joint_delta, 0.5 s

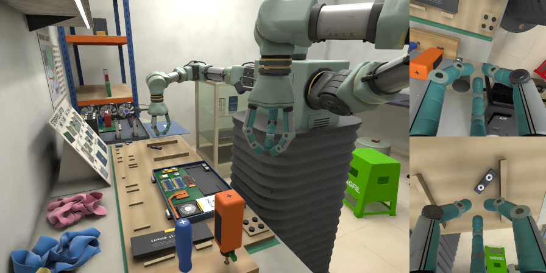R joints 97 72 -102 107 -120 100 -48, 427 -422 101, 0 1 -100, -63 -78 -1, 23, tips 0 -19 147, 17 10 147, -17 10 147. L joints 135 61 -112 127 -100 113 -111, 347 292 277, 0 0 -100, -72 -70 0, 16, tips 0 16 147, 14 -8 147, -14 -8 147. Torso joints 335. Base. Camera 651 672 467, -37 -87 -33, -92 39 0

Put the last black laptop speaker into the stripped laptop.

R498504506474494504538499t500500500i500500500m500500500 L500500500500500500500501i500500500m500500500 B500500500
